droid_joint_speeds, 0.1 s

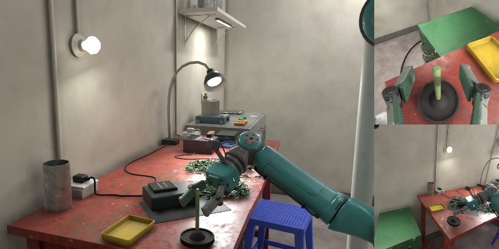R joints 20 -11 127 63 -96 116, 702 71 93, 41 79 -45, 89 -46 0, 65. Camera 462 796 413, 33 -93 -16, -94 -34 0

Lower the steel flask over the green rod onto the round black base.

[-0.01, 0.08, 0.14, 0.02, -0.09, 0.20, 0.32]
